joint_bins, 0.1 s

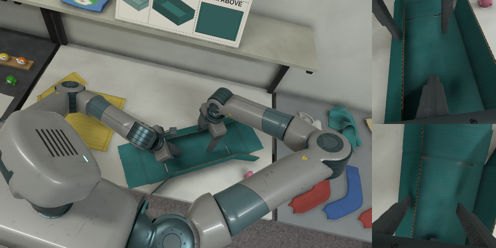R joints 109 49 -121 120 -88 69 -60, 523 -264 813, 2 1 -100, -80 -60 -3, 97. L joints 62 6 -85 124 -144 86 56, 443 -182 780, 35 -47 -81, -80 -60 0, 0. Torso joints 590. Base. Camera -39 -209 1745, 54 3 -84, 28 -95 14

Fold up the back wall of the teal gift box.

127 129 128 128 127 127 128 191 128 128 128 128 128 128 128 0 128 128 128 128
